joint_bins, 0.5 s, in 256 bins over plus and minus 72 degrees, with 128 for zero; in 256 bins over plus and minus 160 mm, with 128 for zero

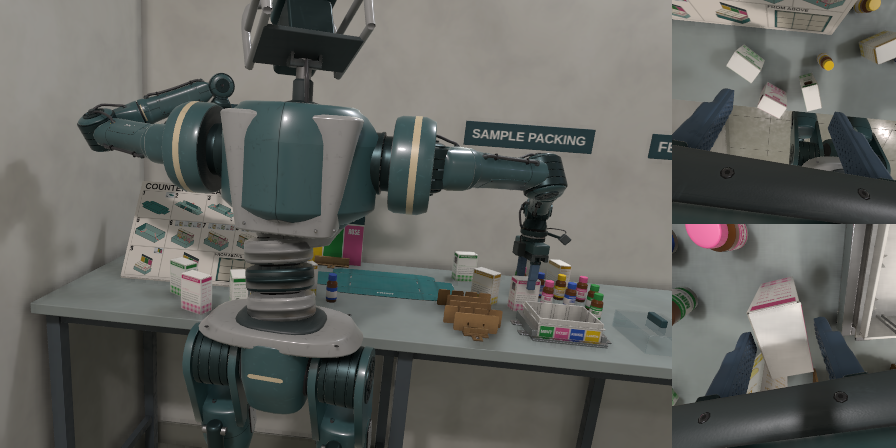R joints 89 58 -118 52 -72 68 -115, 499 -550 84, 0 0 -100, -97 -26 0, 55. L joints 92 71 -61 127 110 -113 60, 317 289 344, -1 -1 -100, -1 -100 1, 90. Torso joints 488. Base. Camera -827 -229 482, 96 17 -21, 19 -98 7

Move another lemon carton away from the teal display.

141 132 129 140 121 138 130 221 120 114 120 132 116 139 156 225 128 128 128 128
